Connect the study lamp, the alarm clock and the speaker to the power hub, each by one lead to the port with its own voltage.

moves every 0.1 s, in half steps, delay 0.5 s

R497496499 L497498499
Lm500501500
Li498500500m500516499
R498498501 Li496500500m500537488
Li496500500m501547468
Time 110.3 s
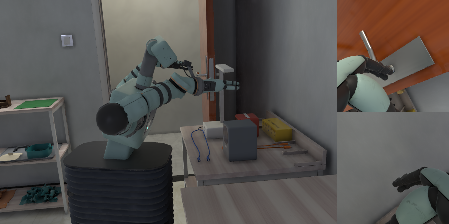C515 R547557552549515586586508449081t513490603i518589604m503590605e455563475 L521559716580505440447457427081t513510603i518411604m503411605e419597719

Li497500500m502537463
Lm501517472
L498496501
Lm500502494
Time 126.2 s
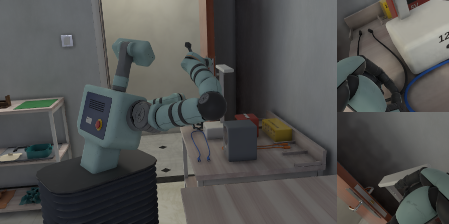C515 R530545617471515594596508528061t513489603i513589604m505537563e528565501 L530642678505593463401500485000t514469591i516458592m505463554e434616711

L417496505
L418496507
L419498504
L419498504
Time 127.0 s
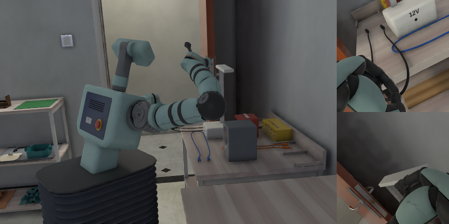C515 R530544617471515594596508529061t513489603i513589604m505537563e528565501 L497641680506593464401500485000t514469591i516458592m505462553e400610719

L469514502
L487510501i501506496
Lt501496498i501505497
L499496498i501504497m500500501
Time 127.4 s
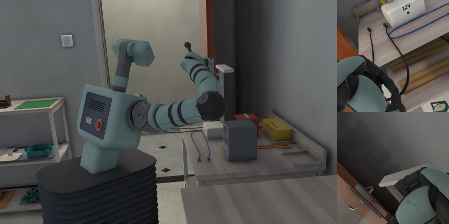C515 R530544617471515594596508529061t513489603i513589604m505537563e528565501 L477641681506593463401500485000t514469591i516458592m505462553e381602718

Lm500501502
hold
Lt501497499i501503498m500500502
Lt500502499i499496499m500500504
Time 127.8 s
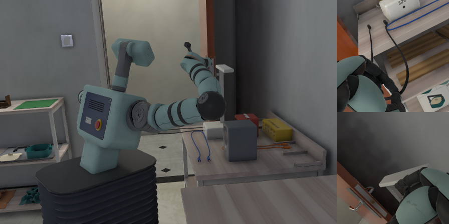C515 R530544617471515594596508528061t513489603i513589604m505537563e528565501 L469644682505593463401500485000t514469591i516458592m505462553e373596716

Lt500508500i498488500m500500505
Lt500511501i498485500m500500505
Lm500500502
Lt499505500m500500502
Lt500501499m500500502
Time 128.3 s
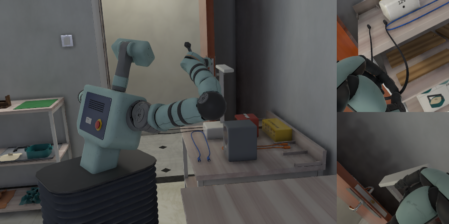C515 R530544617471515594596508528061t513489603i513589604m505537563e528565501 L469644682505593463401500485000t514469591i516458592m505463555e373596716

Lt500500499
R487492498496498500500 L497492499
R467482496487492501500 L497482499
R451472496480486502500t500505501i500496501 L499468498
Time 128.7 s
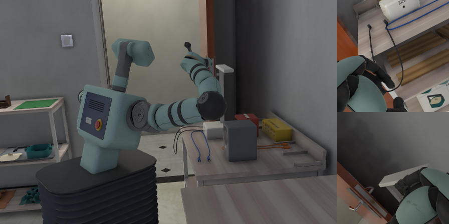C515 R530544617471515594596508528061t513489603i513589604m505537563e528565501 L469644682505593463401500485011t515478591i515444592m505463560e373596716

R445468498473482502500t500509500i499491499 L499452498
R443470499469480502500t500511496i500488495 L497452499
R442470497469480502500t500511491i500493495
R445470498469480499500t500505494i500496494 L499492498
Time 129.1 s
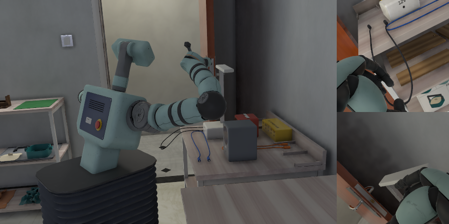C515 R530544617470515594595508529061t513489603i513589604m505537563e529564502 L469643682505593463401500485013t514479590i515442592m505463562e373595716

R443470499469480499500t500503495i500498496
R443470499469478499500t500505500i500494498m500500499
R443472499468478498500t500501498i500499498m501500500
R448472498473482497500m501500500
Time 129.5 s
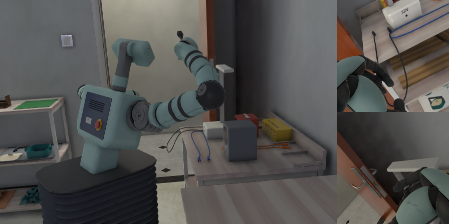C515 R518539616459533585591517538047t513498604i513579603m505537563e529556506 L469635682505593463401500485013t514479590i515442592m505463562e373587716

R454476497480488498500m500500501
R466484497488492500500m499500500
R483490499496496500500
R496496498
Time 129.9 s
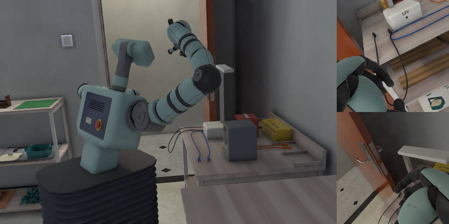C515 R505534616447551568585527546038t513505597i513574597m505537562e526544514 L469634682505593463401500485013t514479590i515442592m505463562e373587716

hold
hold
hold
hold
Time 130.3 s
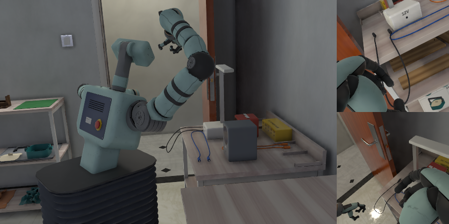C515 R495529615442562553580533550037t513505595i513574596m505537563e523535521 L469634682505593463401500485013t514479590i515442592m505463562e373587716

hold
R505496497500502500500
R517494497503504501500
R532494495504508502500
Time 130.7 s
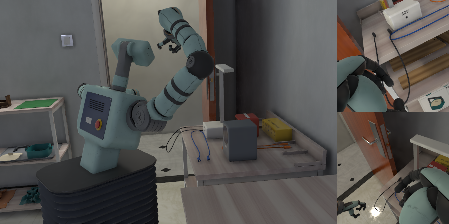C515 R495529615442562552580533550037t513505595i513574596m505537562e523535521 L469634682505593463401500485013t514479590i515442592m505463562e373587716

R547492493505512501500e502510485
R564490490508516502500e499512479
R578492486509520504500e502518476
R591496481510522506500e504524475
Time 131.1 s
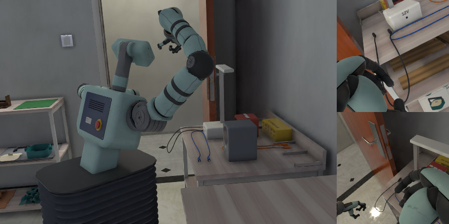C515 R496529615442562553580533549037t513505595i513574596m505537562e523535521 L469634682505593463401500485013t514479590i515442592m505463562e373587716

R602500477511524507500e505528474
R614506469511526507500e508532474
R621516465510526508500e511536475
R627528464509524511500e515540477
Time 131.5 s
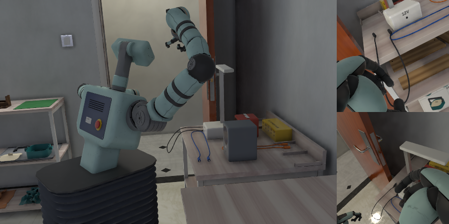C515 R506528614446559560584533544037t513505595i513574596m505537562e523537518 L469634682505593463401500485013t514479590i515442592m505463562e373587716

R630544465508524514500e519546482
R627560467506522515500e524550486
R622576474504520514500e529552494
R614592484501518513500e532552502
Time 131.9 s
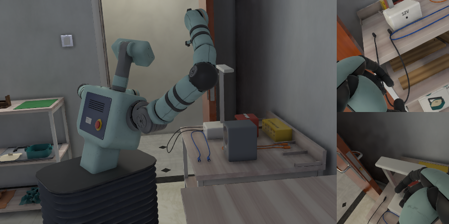C515 R529528610454550573588535532037t513505595i513574596m505537562e524544511 L469634682505593463401500485013t514479590i515442592m505463562e373587716

R601606498496512514500e534550510
R587614509492508514500e535542519
R571622521488506512500e538544529
R553626531486502508500e536540532
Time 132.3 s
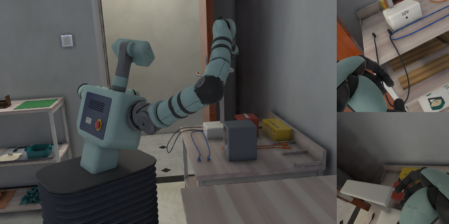C515 R558538603462541583588543519038t513505595i513574596m505537562e529554507 L469634681505593463401500485013t514479590i515442592m505463562e373587716

R538624540483498507500e535532540
R525616543481494504500e538530545
R514606543479492501500e532520546
R504600542478492499500e529514548
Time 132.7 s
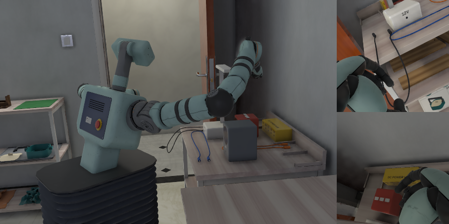C515 R581561603464538585584553511038t513505595i513574596m505537562e536565509 L469634681505593463401500485013t514479590i515442592m505463562e373587716

R500588539480490498500e526512547
R497578534481490495500e522508545
R496566528481492495500e520508542
R495548519483492494500e514500536
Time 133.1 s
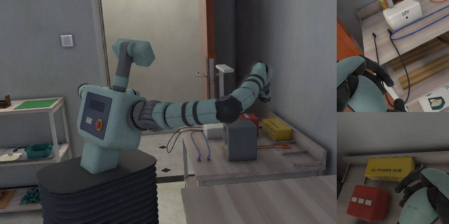C515 R591588611460546579580559507038t513505595i513574596m505537562e544573517 L469634682505593463401500485013t514479590i515442592m505463562e373587716

R494540513487492494500e511500531
R494524510490494494500e507496524
R496518505493496497500e507500519
hold
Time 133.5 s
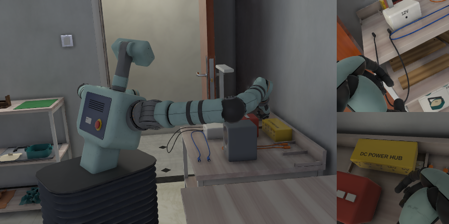C515 R591607619455556570580560504038t513505595i513574596m505537562e549575527 L469634681505593463401500485013t514479590i515442592m505463562e373587716

R500498500499500498500
hold
hold
hold
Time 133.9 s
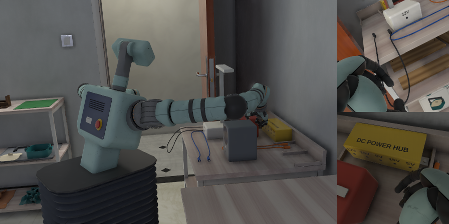C515 R591619623453566559583556502038t513505595i513574596m505537562e551574532 L469634681505593463401500485013t514479590i515442592m505463562e373587716

hold
R497498499
hold
R497496499
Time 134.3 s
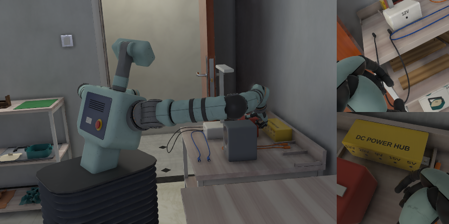C515 R591621624453567558583556502038t513505595i513574596m505537562e552574533 L469634681505593463401500485013t514479590i515442592m505463562e373587716

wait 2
R496526516
R493556532
R493566535500498500500
R493560535
R494534534
R495510531
R495498526
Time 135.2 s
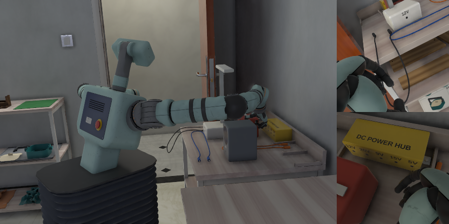C515 R590623625453567558583556502038t513505595i513574596m505537562e552575534 L469634681505593463401500485013t514479590i515442592m505463562e373587716

R496496525
R496496537
R497496550
R494496557
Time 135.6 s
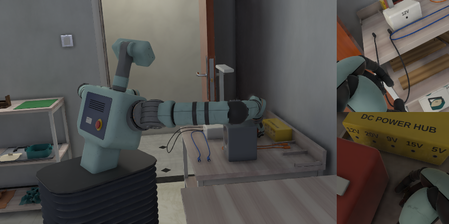C515 R589636633452567557583556503038t513505595i513574596m505537562e554582541 L469634682505593463401500485013t514479590i515442592m505463562e373587716

R494498557
R494496557t503500500
R495496554
R495496554
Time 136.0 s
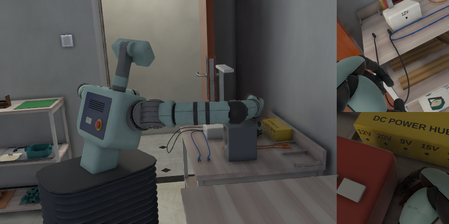C515 R589636639453567557583556503037t511505595i512574596m505537562e555583547 L469634681505593463401500485013t514479590i515442592m505463562e373587716

R494496557
R494496557
R494496557t503499501
R495496554
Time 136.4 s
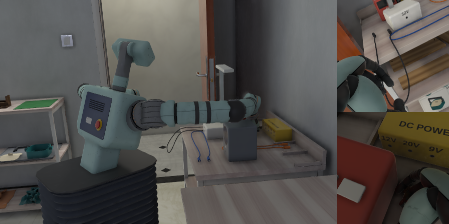C515 R588636651453567557583556503037t511505595i512574596m505537562e556585558 L469634681505593463401500485013t514479590i515442592m505463562e373587716

R496496551
R496496533i501500500
hold
Rt501501500i501500501
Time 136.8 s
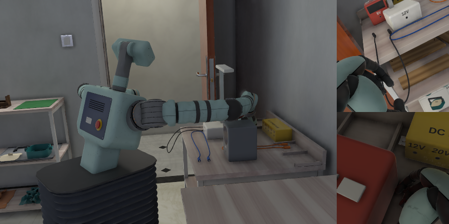C515 R588636663453567557583556503037t512505595i512574596m505537562e554587571 L469634681505593463401500485013t514479590i515442592m505463562e373587716

R497496499
R498496497
R496492486i501500500
R498482473t499500500
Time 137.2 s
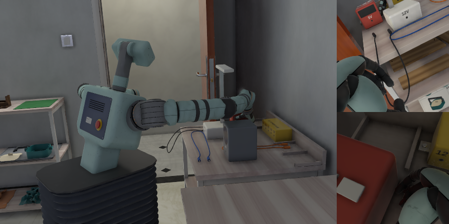C515 R588636673452567557583556503038t513504596i512574596m505537562e551588582 L469634682505593463401500485013t514479590i515442592m505463562e373587716

R500464465e509478469
R499452463i499500500
R499466475
L497498499
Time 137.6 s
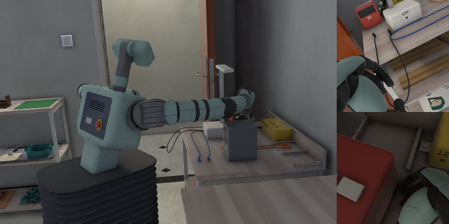C515 R588636673453567557583556503038t514505596i513574596m505537562e552588582 L469634681505593463401500485013t514479590i515442592m505463562e373587716

R499496498
R499496498
hold
hold
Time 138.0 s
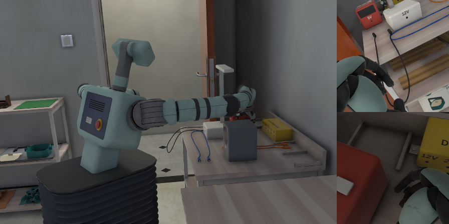C515 R588630667453567557583555503037t513505596i513574596m505537562e554583574 L469634682505593463401500485013t514479590i515442592m505463562e373587716

hold
R498496497
hold
hold
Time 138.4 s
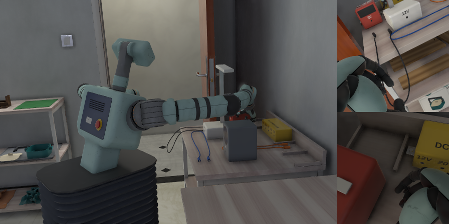C515 R588628666453567557583556503037t513505596i512574596m505537562e554583573 L469634682505593463401500485013t514479590i515442592m505463562e373587716

hold
L499496498
L505494501501500495500
L517492509506500490500
L527488514509502483500e512518505
L539482519514504476500e513518506
L551474523518504468500e520524507
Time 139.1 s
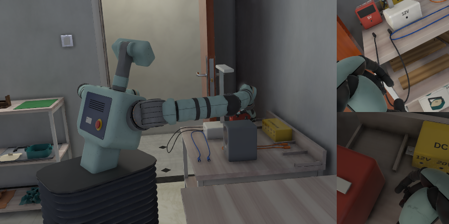C515 R588628666453567557583556503037t513505596i512574596m505537562e554582572 L469634682505593463401500485013t514479590i515442592m505463562e373587716

L560466527521506462500e526528508
R498498497 L567460527526510457500e531530509
L575454525531512451500e538532510
L578444519537514448500e544534511
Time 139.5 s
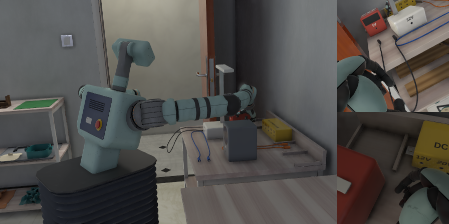C515 R588628666453567557583556503037t513505596i512574596m505537562e554583572 L474633684514593467401510487014t514479590i515442592m505463562e374589717

L580436509542518445500e551534512
L580432497547524442500e557534510
L577430480552528439500e566528510
L571432463559532439500e574524507
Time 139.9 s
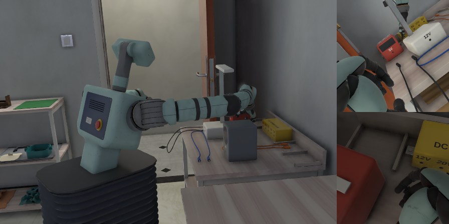C515 R588628666453567557583556503037t513505596i512574596m505537562e554583572 L489625691540590482408540497014t514479590i515442592m505463562e379593718

L566438442567538440500
L559446423572542441500
L550464408577546445500e595500499
L542482394582552449500e598496493
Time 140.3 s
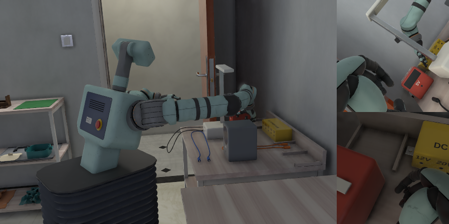C515 R588628666453567557583556503037t513505596i512574596m505537562e554582572 L506613693568573498429567524014t514479590i515442592m505463562e389599721

L533508387589556454500e601484489
L526532387595558460500e602472484
L516556393599558467500e601464478
L508580407601558475500e598454472
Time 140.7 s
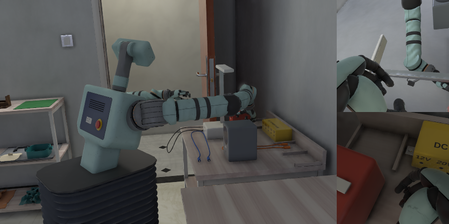C515 R588628666453567557583556503037t513505596i512574596m505537562e554582572 L523598679595530500481561577014t514479590i515442592m505463562e406601722

L498602427606558483500e593444466
L489614453610556490500e588436460
L482616485613552494500e580430455
L480610517614548495500e571428451
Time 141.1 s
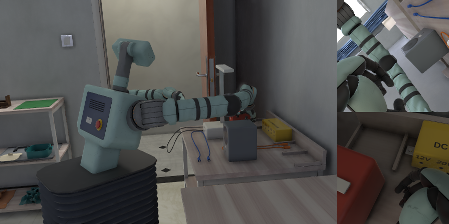C515 R588628666453567557583556503037t513505596i512574596m505537562e554582572 L530600657596507474525506597014t514479590i515442592m505463562e427598720

L483592550613542494500e562424447
L489564576609538491500e554424442
L499556600605532489500i499492501e545440446
L518540613593530484500i498484503e534456452
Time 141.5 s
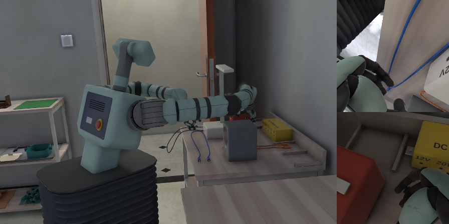C515 R588628666453567557583556503037t513505596i512574596m505537562e554582572 L529626640577531445558430541014t514479590i515442592m505463562e447587713

L505504497485496502500t500495500i497486505m499499502e497512507
Li497485506m499497505
Li497486507
Li497485507
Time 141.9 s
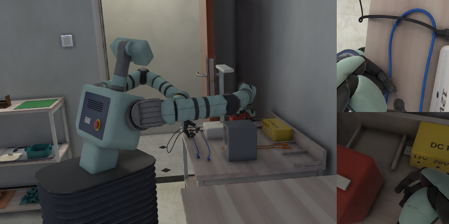C515 R587627664453567558583555504037t513505596i512574596m505537562e554582572 L525641651564568466554428457006t514479590i516456588m506464562e460568702

Li496484507
Li496484506
Li496484505
L496508493t500504500i495479504
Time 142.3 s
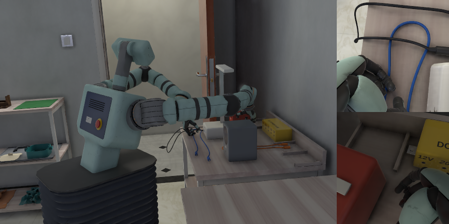C515 R588630667452567557583556503037t513505596i512574596m505537562e554583574 L527641656563572469555431452005t514476591i516453587m505464562e461564699

L496496493i495478503
L496480493i495478503
L493458497i495481502
L495454499
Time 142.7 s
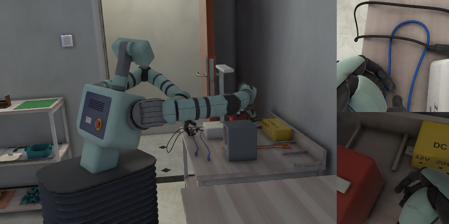C515 R588628666453567557583556503037t513505596i512574596m505537562e554582573 L527641655563571469554431452004t515474590i516450591m505463563e461564699

L495472499i500505499
Li502514498
Li502515498
hold
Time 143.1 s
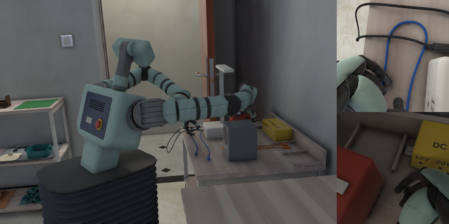C515 R588629665453567557583556503037t513505596i512574596m505537562e554582572 L527637654563571468554430452016t514477590i513434594m505463563e461562699

Li501504499
hold
L498498497
L500500496
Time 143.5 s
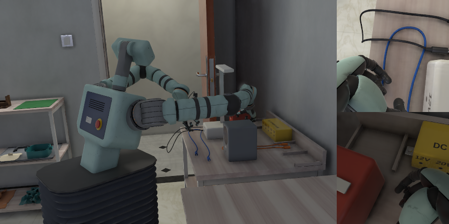C515 R588628666453567557583556503037t513505596i512574596m505537562e554582572 L526632654564570467553429454015t514478590i513437593m505463563e459559700

hold
L498498501
hold
L497494499
L499476503510504501500
